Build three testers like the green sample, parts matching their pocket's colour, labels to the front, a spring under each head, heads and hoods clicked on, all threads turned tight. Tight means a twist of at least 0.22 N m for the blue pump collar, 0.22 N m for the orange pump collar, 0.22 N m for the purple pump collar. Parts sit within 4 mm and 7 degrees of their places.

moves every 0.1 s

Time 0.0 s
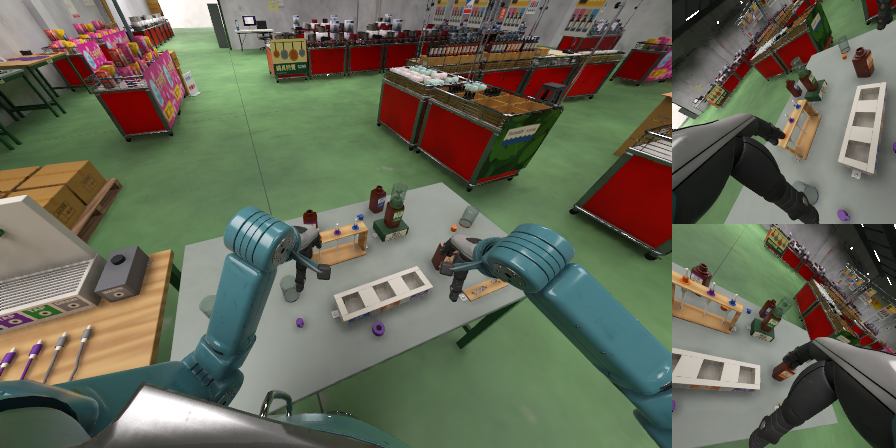C544 R566607322500600500520500598096t515488623i524605624m506606625e610588252 L486603325500600500479500402096t515512623i524395624m506394625e448610270 E512545

hold
hold
Ri501500500
Ri502500500m501500500
Rm502500500
Rm502500500
hold
Ri501500500
hold
hold
hold
Li501500500
Li502500500m501500500
Lm502500500
Li502500500
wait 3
R500498501 L499500501500501500500
R499490505 L493498504500505500500e487498507
R498480509 L485497509500510500500e473496513
R497468515 L479497512500514500500e465493515
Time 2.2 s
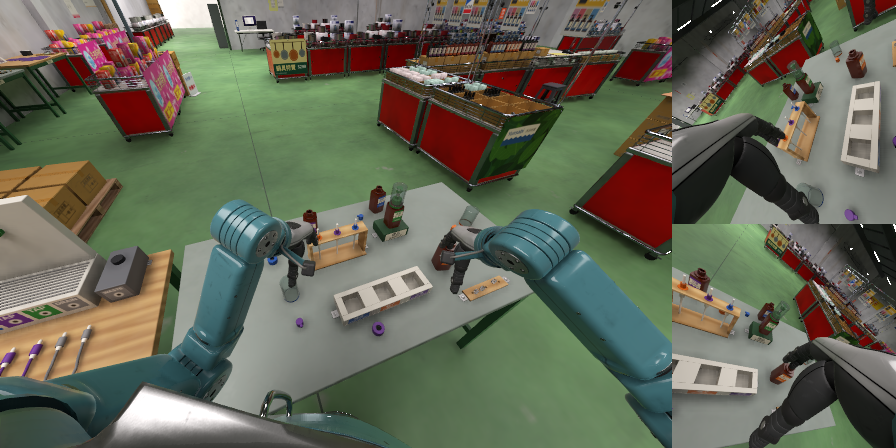C544 R565601325500600500520500598096t515488623i524605624m506606625e609586255 L482602328500600500469500405096t515512623i524395624m506394625e443609273 E512545

R497462519 L477497513500516500500e464492513
R497467517 L477496513500516500500e468491510
R498477512 L478496513500516500500e468489509
R499488507 L478497513500516500500e464487508
L477499514500516500500e462485507
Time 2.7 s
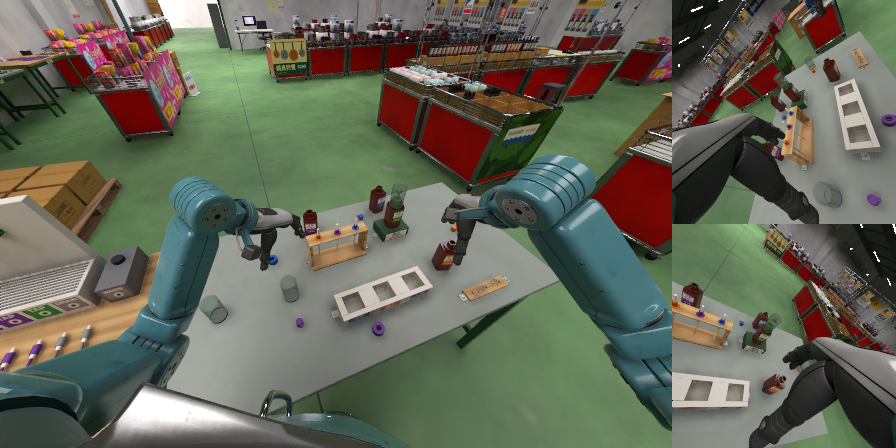C544 R564588332500600500520500598096t515488623i524605624m506606625e605579267 L470600335499600500442500418096t515512623i524395624m506394625e424604278 E512545

L477500514500516499500e464484505
L478501513500516499500e472486502
L482505510500514500500
L487508507500511500500
L493506503500507500500
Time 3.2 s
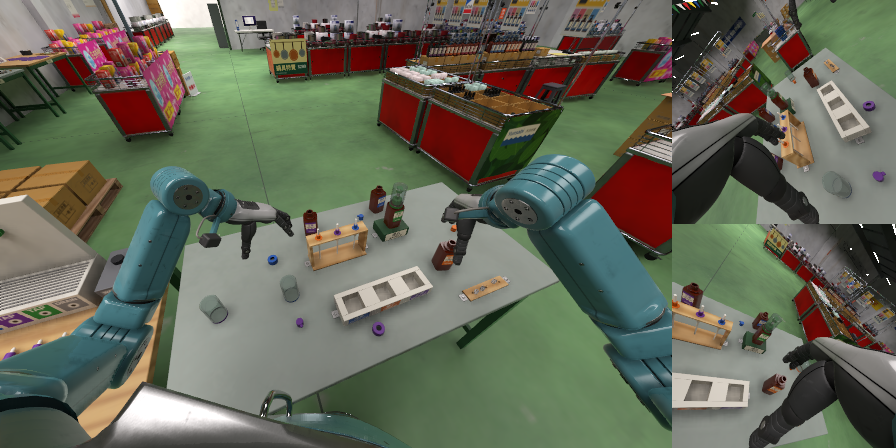C544 R564588332500600500520500598096t515488623i524605624m506606625e605579267 L460603340500600500424500436096t515512623i524395624m506394625e411598279 E512545

L498502501
L500501500
hold
hold
B502495503
B506485509
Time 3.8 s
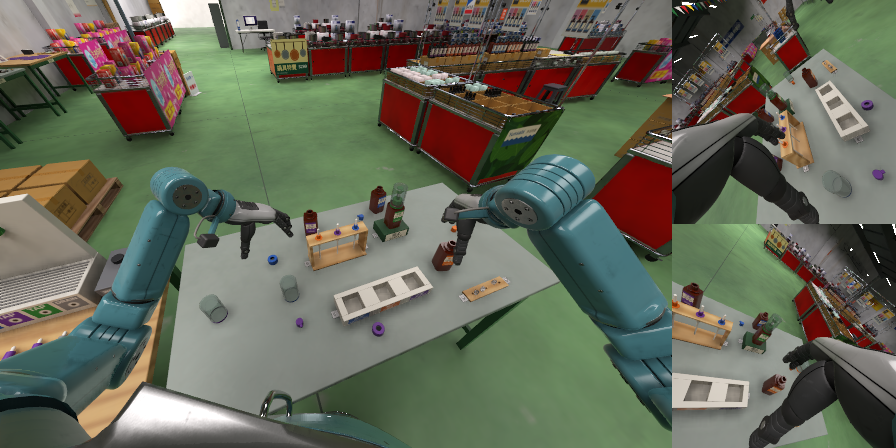C544 R565588332500600500520500598096t515488623i524605624m506606625e605580266 L460603340500600500423501436096t515512623i524395624m506394625e411598279 E512545

B511474516
B516465521
B520457526
B523451530
B525446533
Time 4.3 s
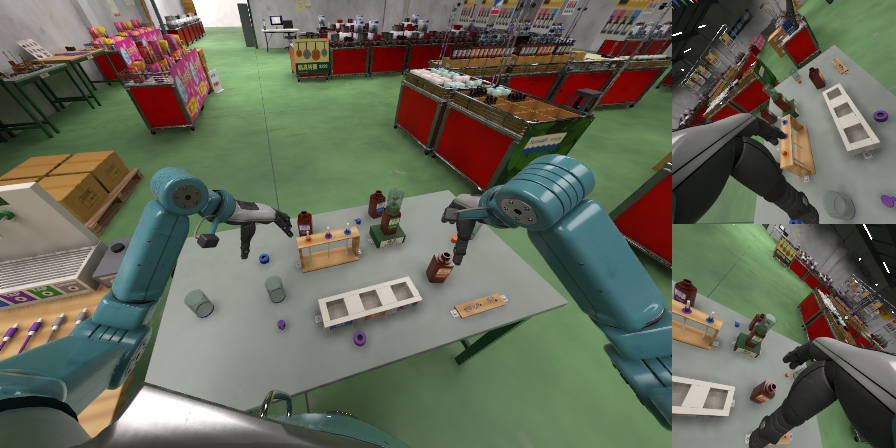C544 R564588332500600500521500598096t515488623i524605624m506606625e603579265 L460603340500600500423500436096t515512623i524395624m506394625e408598279 E512545

B526443535
B527442536
B527443535
B525445534
B523449531
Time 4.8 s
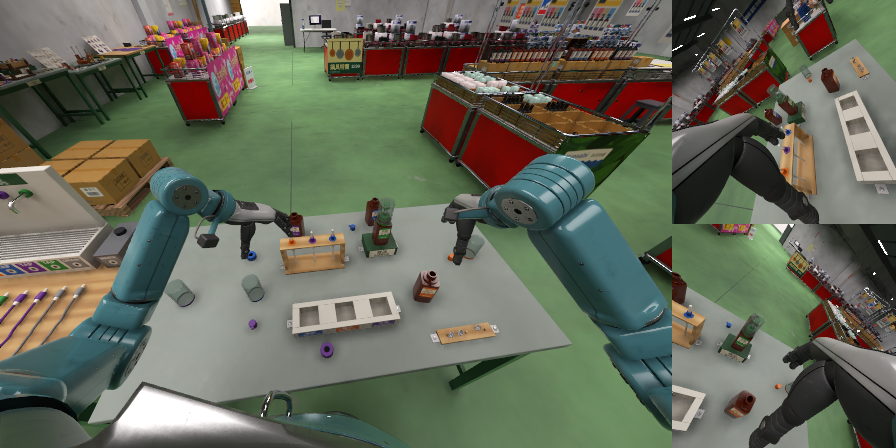C544 R564588332500600500520500598096t515488623i524605624m506606625e602579265 L460603340500600500423500436096t515512623i524395624m506394625e408598279 E512545

B520455527
B517463523
B513472518
B509481512
B504491506
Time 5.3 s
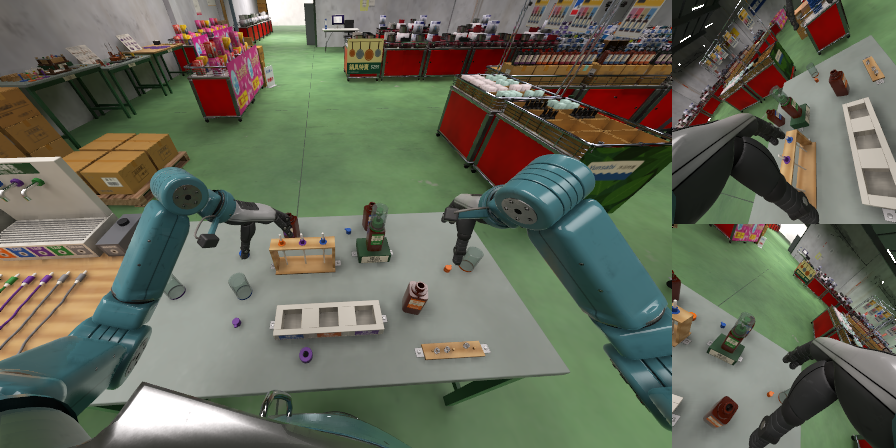C544 R564588332500600500520500598096t515488623i524605624m506606625e604579266 L460603340500600500423500436096t515512623i524395624m506394625e409598279 E512545

hold
hold
hold
hold
hold
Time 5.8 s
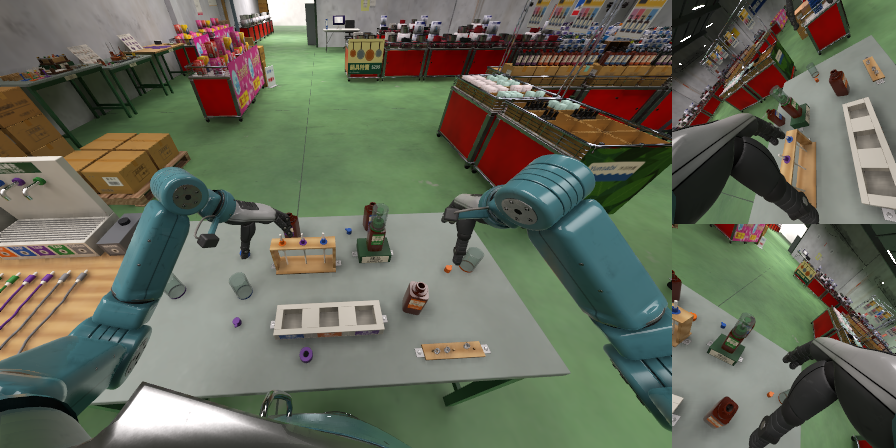C544 R564588332500600500520500598096t515488623i524605624m506606625e605579267 L460603340500600500423500436096t515512623i524395624m506394625e410598279 E512545

hold
hold
R500501500 L500501500
R500505500e498507500 L500504500e494501500
R500510500e496515501 L500510500e489504501
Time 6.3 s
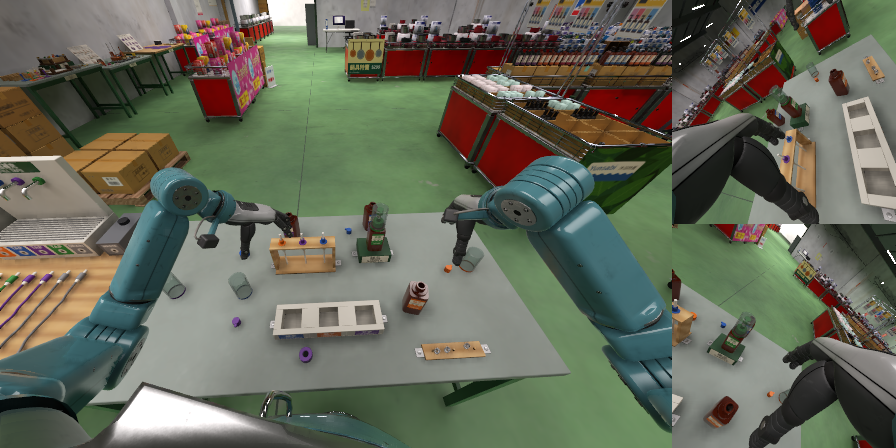C544 R564588331500600500521500598096t515488623i524605624m506606625e605579266 L460603340500600500423500436096t515512623i524395624m506394625e409597278 E512545

R500516500e496522502 L500517500e488509502
R500522501e496526502 L500522501e489513501
R500527501e496528500 L500526501e489515499
R500525500e497527500 L500525500e490515499
R500522500e498525502 L500522499e492516501
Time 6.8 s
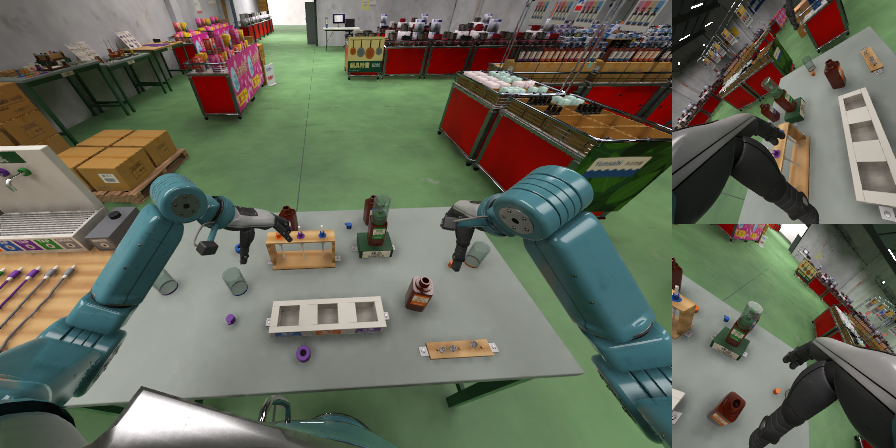C544 R564590329500600500520500598096t515488623i524605624m506606625e602583264 L460605338500600500423500436096t515512623i524395624m506394625e403593276 E512545

R500520500e498524504 L500520500e494517503
R500521500e498524504 L500521500e494517503
R500521500e498524504 L500521500e494517503
R500522500e498526503 L500522500e494517502
R500522500e498525503 L500522500e494516503
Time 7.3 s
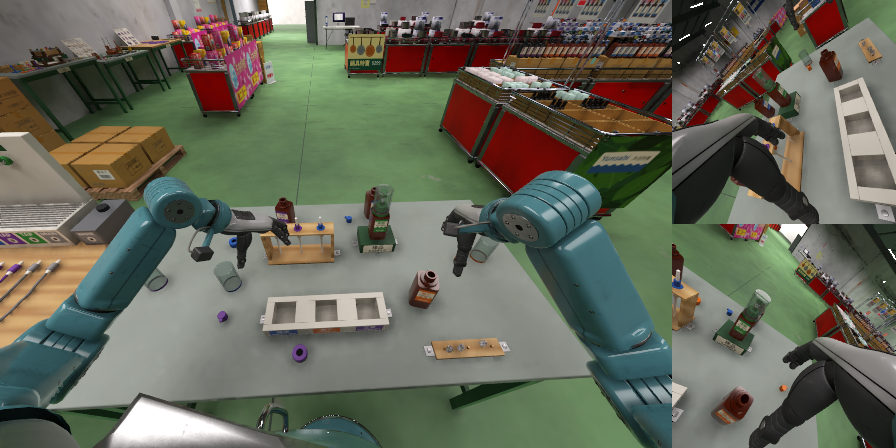C544 R563590326500600500520500598096t515488623i524605624m506606625e601585263 L459605335500600500423500436096t515512623i524395624m506394625e399591274 E512545

R500521500499500500500e498524504 L500521500499500500500e494516503
R500520500e498523505 L500519500e494515503
R500519500e498524504 L500519501e493515503
R500520500e498525504 L500521500e493515502
R500520500e500524504 L500521500e492514502
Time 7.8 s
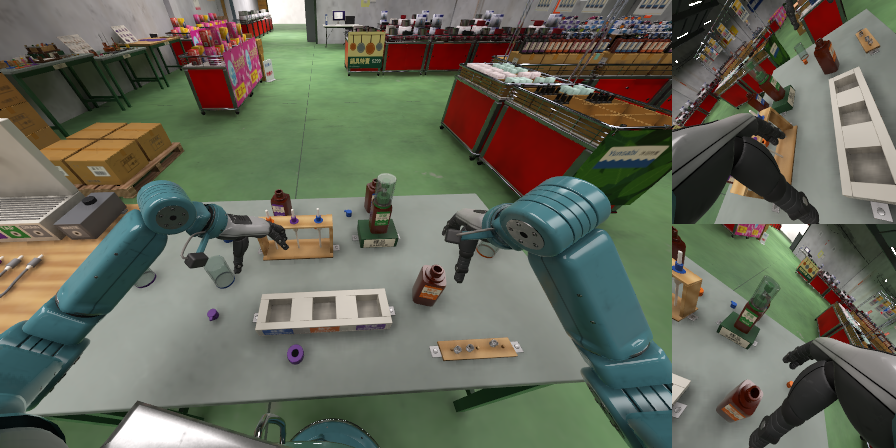C544 R563590322500600499521501598096t515488623i524605624m506606625e599587261 L458605331500600500423500436096t515512623i524395624m506394625e394588272 E512545

R500519500e503520505 L500519500e491512503
R500514500e505516507 L500514500501500500500e491510505
R500508500501500500500e505511507 L500508499e491505504
R500502499e503504504 Le493498503
Re501499500
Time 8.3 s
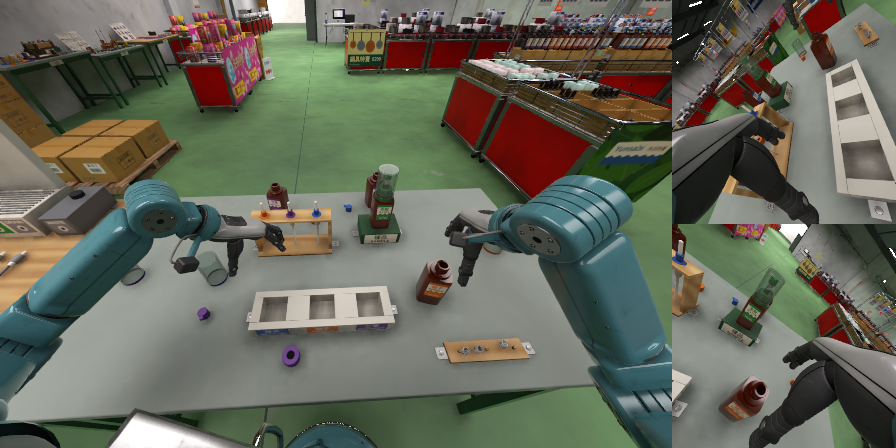C544 R562587319500600500521500598096t515488623i524605624m506606625e600586261 L457602328500600500423500436096t515512623i524395624m506394625e389583271 E512545

hold
L500501500
hold
R500501501500498500500t500503501i500493501m500496500 L499497501500501500500
R500501501500491500500t500509501i500487501m500491500e511494496 L497488502500503500500
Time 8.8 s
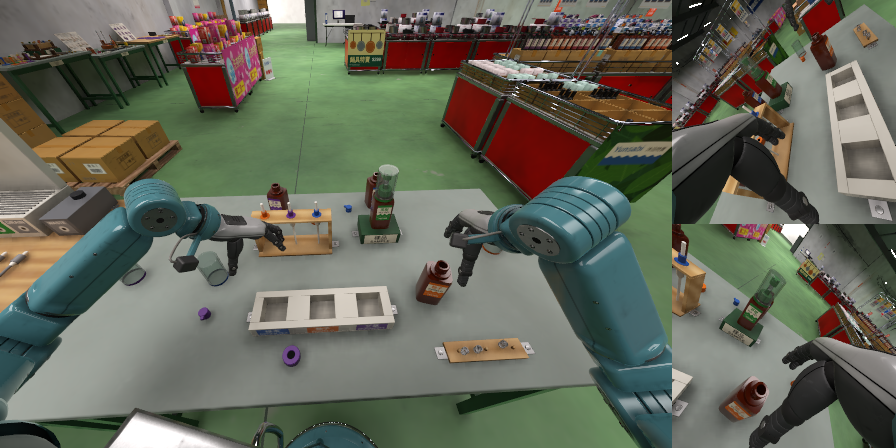C544 R562587320500600500518500598096t515489624i524601625m506604625e601586261 L457601328500600500422500437096t515512623i524395624m506394625e389583271 E512545

R500502501500485500500t500511501i500493501m500488500e521488492 L493477504500505500500
R500502502500482500500t500506500i500496500m500495500e525484491 L490464506500507500500
R499502502500481500500t500504500i500497500m500495500 L487456508499508500500
R499503502500481500500t500508501m500496500 L486452509499510500500
R500503502500481500500t500501500i500501500m500499500 L485451509500510500500
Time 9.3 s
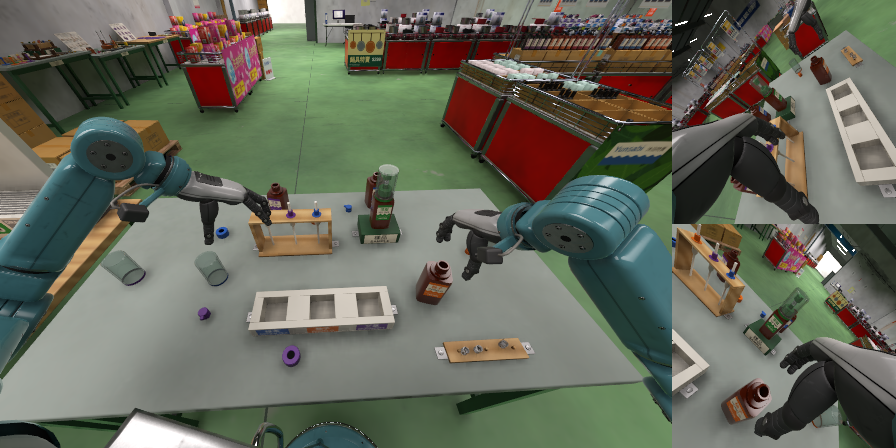C544 R562588321501600500484500599076t515502625i524592626m506593625e610581257 L451579332500600500414500450096t515512623i524395624m506394625e388573280 E512545

R501502501500482500500t500506500i500497500m500497500 L486452508500510500500
R500502501500482501500t501519499i499490500m500490499 L487457507500509500500
R500502502500481501500t500499500i500501500m500499500 L489468506499507500500e502479514
R500502502500481500500i500503500 L492480505499504500500e498481507
R499502501500482500500 L496490502e497489502
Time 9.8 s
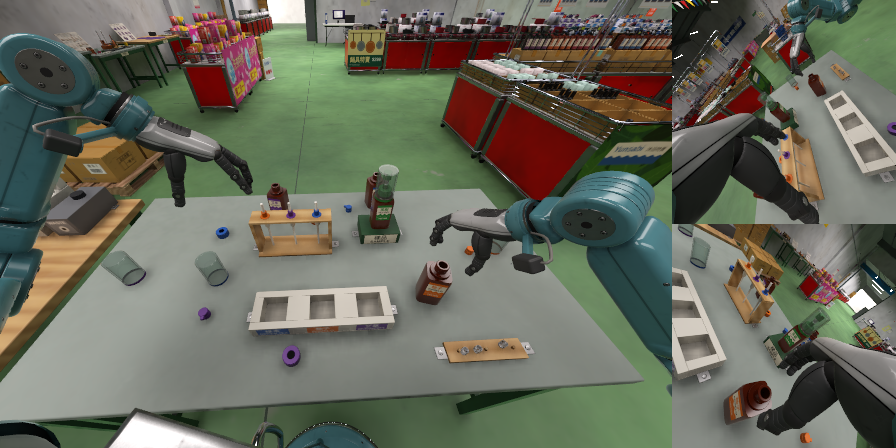C544 R562590322500600500450500587073t515504625i524592626m506591625e613579254 L445562335500600499408500461096t515512623i524395624m506394625e388561289 E512545

R499502502500482500500
R500502502500481500500
R500502502500481500500
R500502501500482500500
R500503502500482500500
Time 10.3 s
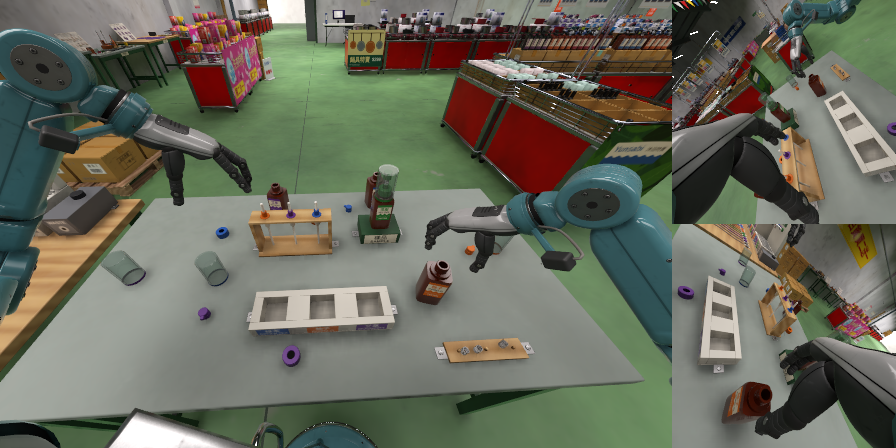C544 R561591322500600500424500565076t515501625i524592626m506592625e614578255 L445561335500600499408500461096t515512623i524395624m506394625e388561289 E512545

R500503502500481500500
R500502501500481500500
R499502501500482500500
R499502501500482499500
R500502501500483499500
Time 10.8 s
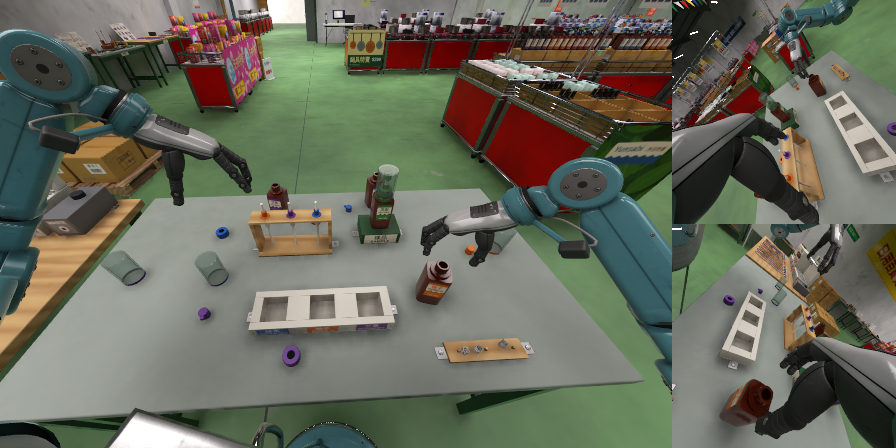C544 R561592323501600501406500535076t515501625i524592626m506592625e612576260 L445561335500600499408500461096t515512623i524395624m506394625e388561289 E512545

R500502501499485500500
hold
R500500500500498500500
hold
hold
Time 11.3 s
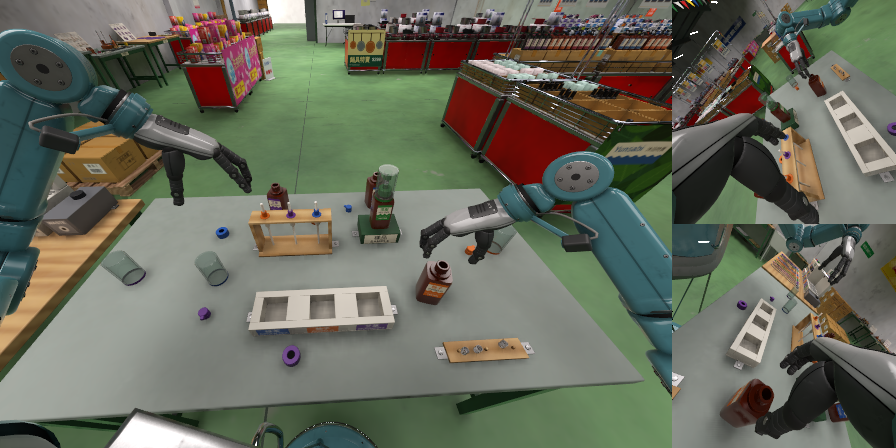C544 R561592323500600500403500525076t515501625i524592626m506592625e610575262 L445561335500600499408500461096t515512623i524395624m506394625e388561289 E512545

R500506500500500500500
R500512500500499500500
R499518500
R499522500500499500500
R500526500
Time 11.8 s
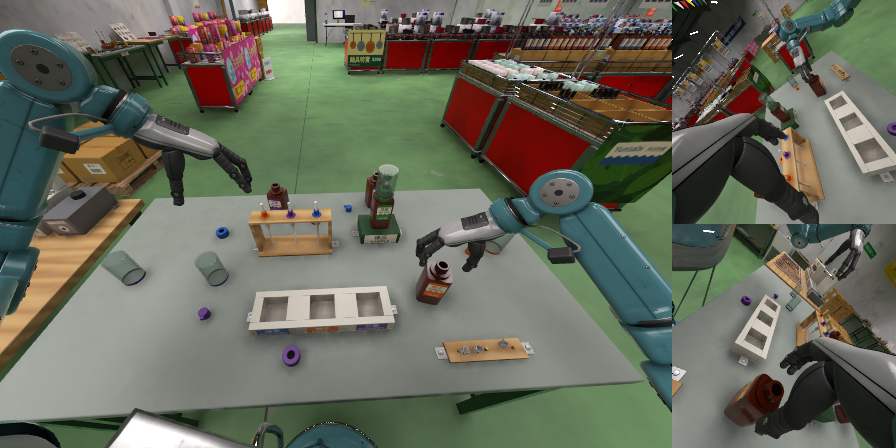C544 R561599323500600500403500523076t515501625i524592626m506592625e610578260 L445561335500600499408500461096t515512623i524395624m506394625e388561289 E512545

R500528500
R500525500
R500519500
R500513500
R500508500
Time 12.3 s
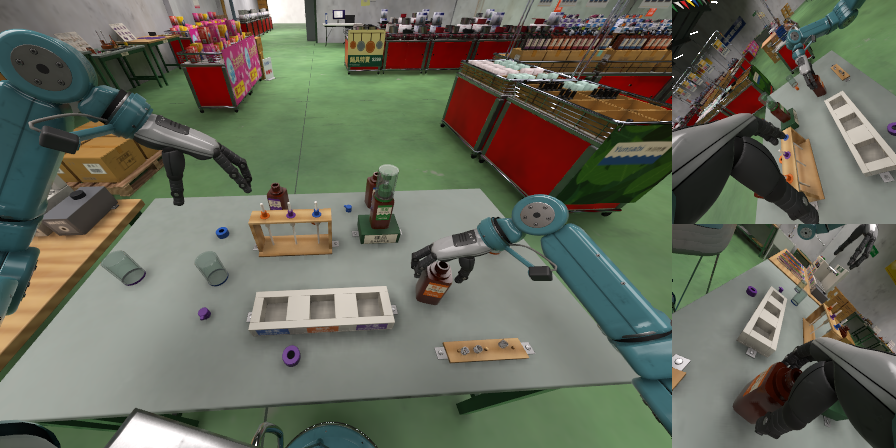C544 R561611323500600500403500523076t515501625i524592626m506592625e609582257 L445561335500600499408500461096t515512623i524395624m506394625e388561289 E512545

hold
hold
Rt500501500i500499500m500497500
Rt500503500i500496500m500495500
R500500500
Rt500503500i500496500m500495500
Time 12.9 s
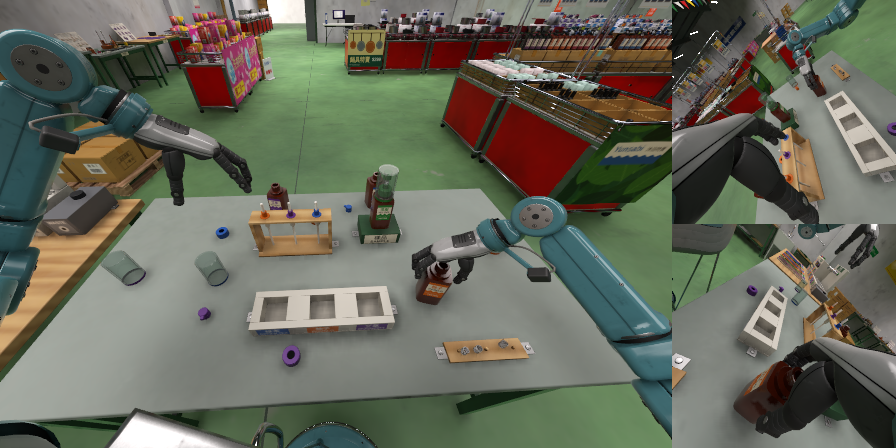C544 R561612323500600500403500523070t515503625i524589626m506588625e609582257 L445561335500600499408500461096t515512623i524395624m506394625e388561289 E512545

Rt500503500i500496500m500495500
Rt500503500i500496500m500495500
Rt500503500i500496500m500495500
Rt500503500i500496500m500495500
Rt500503500i500496500m500495500
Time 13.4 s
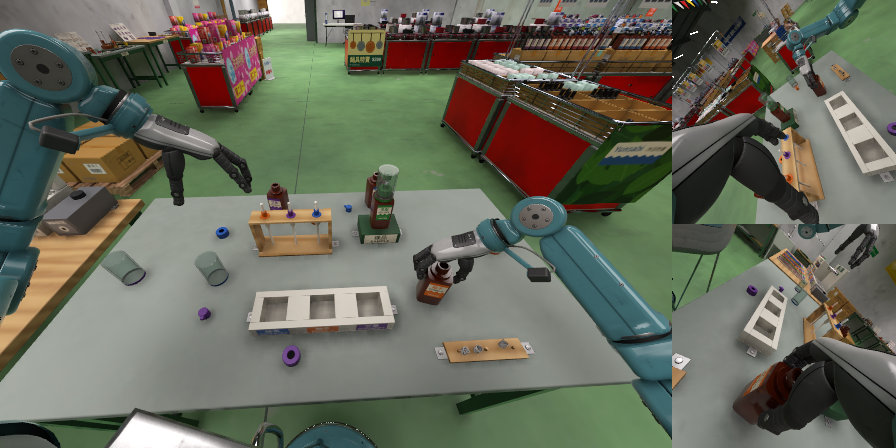C544 R561612323500600500403500523060t515507625i524583626m506581625e609582257 L445561335500600499408500461096t515512623i524395624m506394625e388561289 E512545

Rt500504500i500495500m500495500
Ri500496500m500495500
Rt500499500i500495500m501500500
Ri500495500
Ri500494500
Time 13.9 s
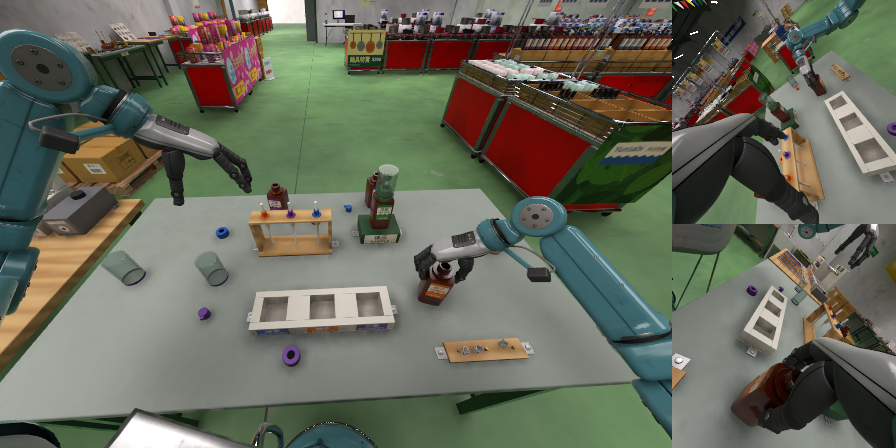C544 R561612323500600500403500523055t515508625i524577626m507578626e609582257 L445561335500600499408500461096t515512623i524395624m506394625e388561289 E512545

Rt500511499i500496499m500494498
Rt501524497i499492498m499489497
R500499500t502533494i499488497m499485496
R500494500t502530495i499487497
R500488500t502531494i499484497m499484496
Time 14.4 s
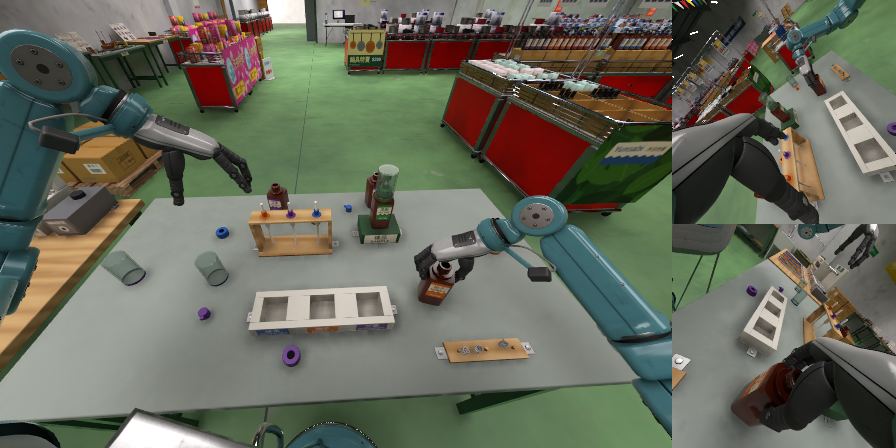C544 R561611323500600500403500523050t515511624i524576625m506576625e609582257 L445561335500600499408500461096t515512623i524395624m506394625e388561289 E512545

R500482500
R500480500
R500487500
hold
R500499500
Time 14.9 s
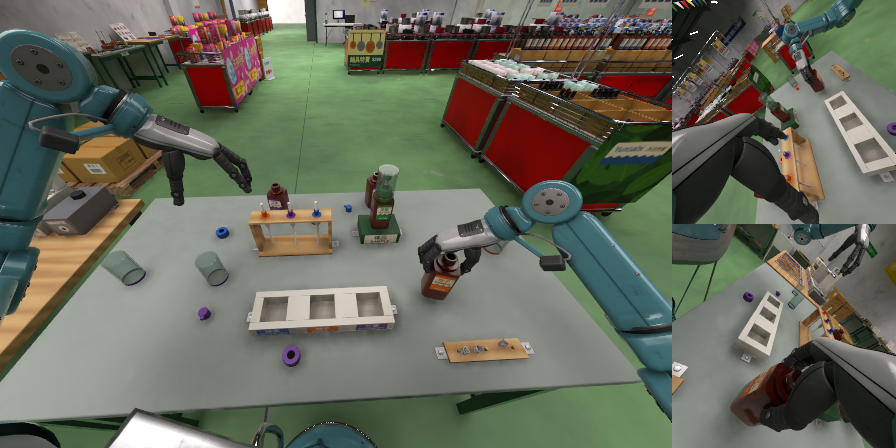C544 R561604323500600500403500523050t515510624i524576625m506575625e609579259 L445561335500600499408500461096t515512623i524395624m506394625e388561289 E512545

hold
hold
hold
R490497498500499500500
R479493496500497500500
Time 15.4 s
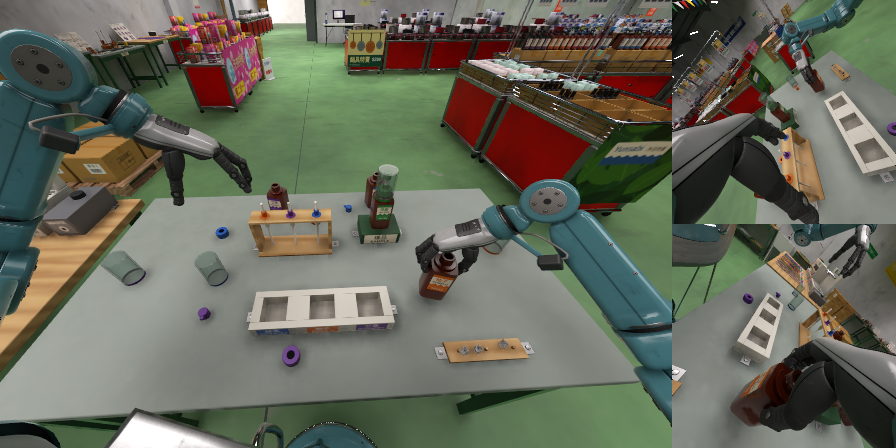C544 R558603322500600500402500522050t515510624i524576625m506575625e609579259 L445561335500600499408500461096t515512623i524395624m506394625e388561289 E512545

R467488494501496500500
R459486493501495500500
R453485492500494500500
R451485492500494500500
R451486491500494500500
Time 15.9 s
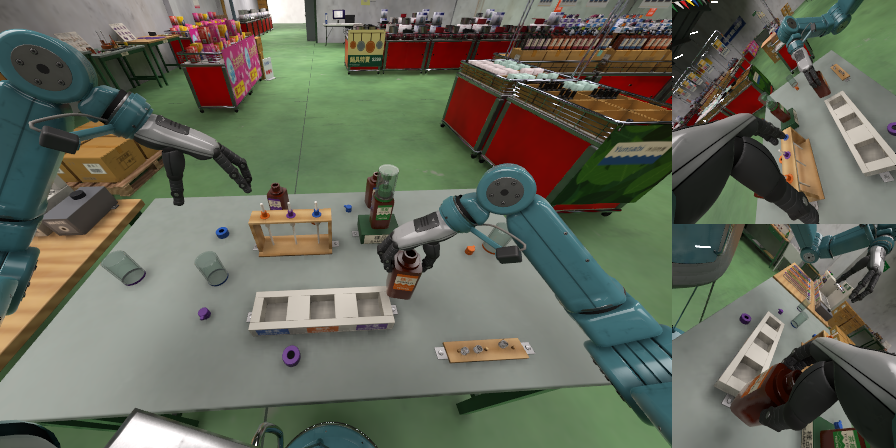C544 R535595318501600501401501512050t515510624i524576625m506575625e599579268 L445561335500600499408500461096t515512623i524395624m506394625e388561289 E512545

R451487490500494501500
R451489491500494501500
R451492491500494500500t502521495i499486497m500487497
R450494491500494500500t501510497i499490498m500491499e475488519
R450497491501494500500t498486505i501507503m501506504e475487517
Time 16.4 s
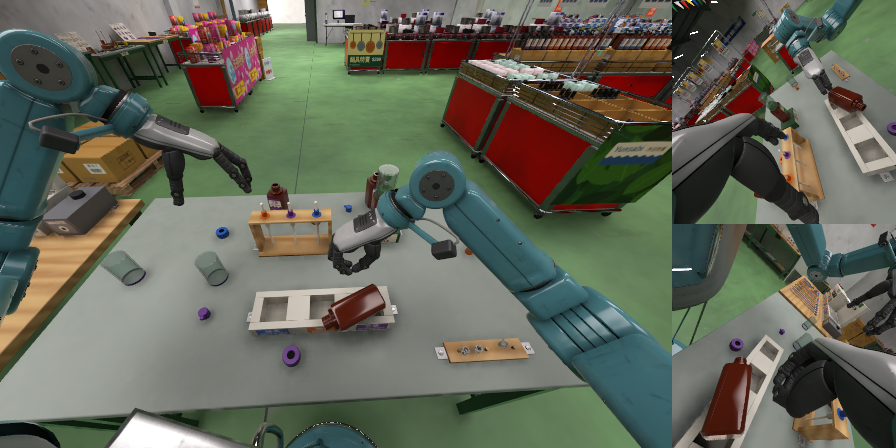C544 R508590313501600501400501501000t517543618i522555622m506555621e584576279 L445561335500600499408500461096t515512623i524395624m506394625e388561289 E512545

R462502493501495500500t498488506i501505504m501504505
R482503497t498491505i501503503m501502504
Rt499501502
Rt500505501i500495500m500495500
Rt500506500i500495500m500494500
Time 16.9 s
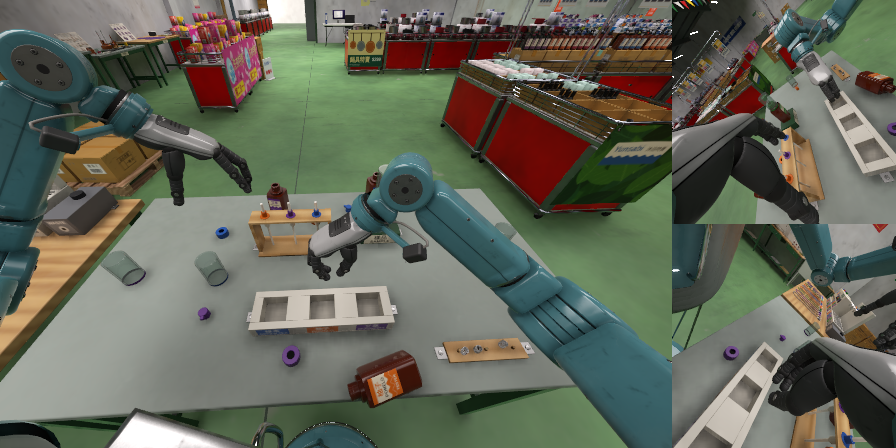C544 R501591312501600502400501497008t515535625i524559626m507557626e578575282 L445561335500600499408500461096t515512623i524395624m506394625e388561289 E512545

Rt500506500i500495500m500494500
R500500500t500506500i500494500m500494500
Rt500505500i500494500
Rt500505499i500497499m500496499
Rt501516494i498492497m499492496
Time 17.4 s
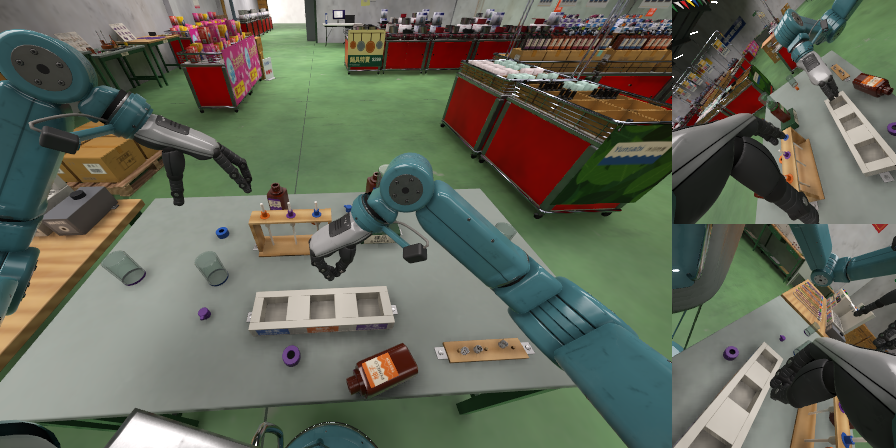C544 R501591312501600502400501497000t515541625i524551625m507550626e578575282 L445561335500600499408500461096t515512623i524395624m506394625e388561289 E512545

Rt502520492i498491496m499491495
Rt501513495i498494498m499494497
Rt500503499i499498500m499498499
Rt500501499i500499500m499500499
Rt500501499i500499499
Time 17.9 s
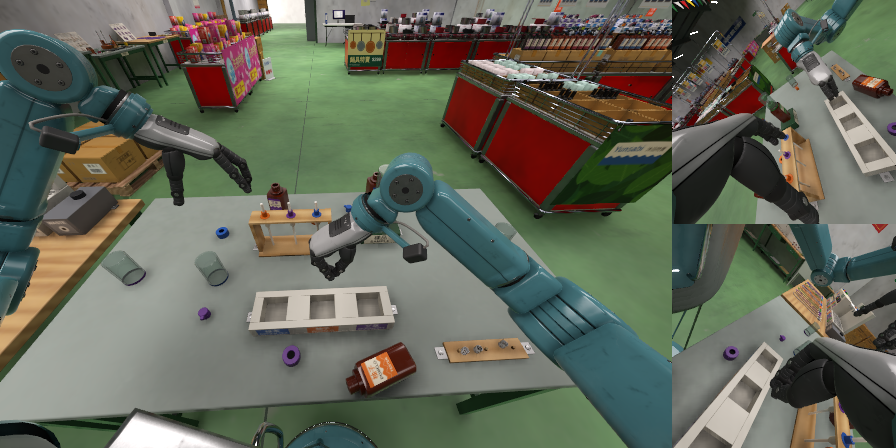C544 R501591312501600502400501497000t515542624i524551626m506550625e578575282 L445561335500600499408500461096t515512623i524395624m506394625e388561289 E512545

hold
R501501499500498499500t500502499i500501500m500501500
R503502494500491498500t500489502i502512503m501513503
R505504489501485497500t499470502i503528502m501527502
R506505487501482496500t500461500i501532500m500537500
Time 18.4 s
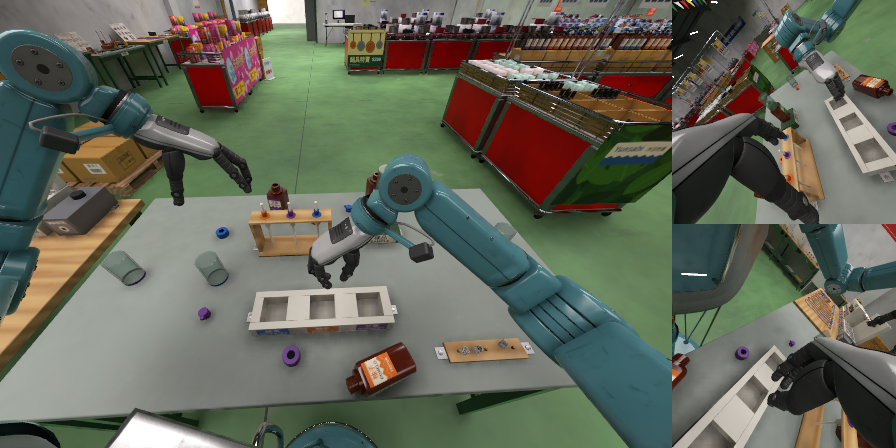C544 R502593309504600503402504482029t515525626i526569628m507569627e578574282 L445561335500600499408500461096t515512623i524395624m506394625e388561289 E512545

R507505487500482495500t500469499i500528498m500529498
R506505488500482495500i497517498m499517498e503487506
R506505488500482495500e504486506
R507505488499482495500m500502500e502487505
R507505487499482495500e501487505
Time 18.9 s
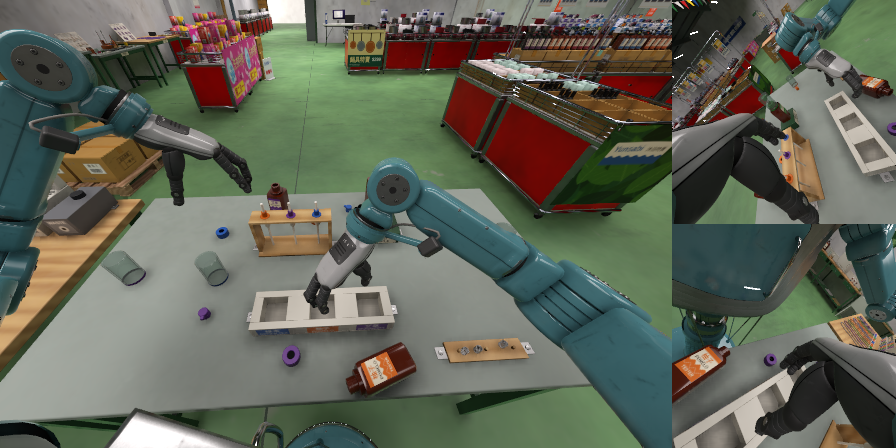C544 R506595302512599505414513450076t515501624i524592626m506592625e579569284 L445561335500600499408500461096t515512623i524395624m506394625e388561289 E512545

R507505487499482495500e501485506
R507506487499482495500e500484506
R506506488498482495500e497488505
R506506488498482495500e496488505
R506506488498482495500e495488505
